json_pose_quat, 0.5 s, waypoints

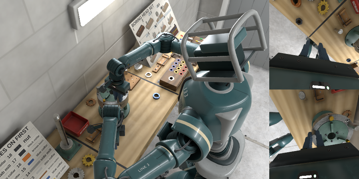R 445 48 174, -1 0 -100, 100 0 -1, 14. L 313 270 199, 0 0 -100, 52 -85 0, 30. Base. Camera -70 725 1219, 35 -55 -76, -85 -53 0
{"right": {"position": [0.445, 0.048, 0.174], "rotation": [0.003, -0.707, -0.707, 0.001], "gripper": 0.014}, "left": {"position": [0.313, 0.270, 0.199], "rotation": [0.001, 0.962, 0.272, 0.001], "gripper": 0.030}, "base": [0.000, 0.000, 0.000]}

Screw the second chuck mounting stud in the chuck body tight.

{"right": {"position": [0.445, 0.047, 0.174], "gripper": 0.029}}
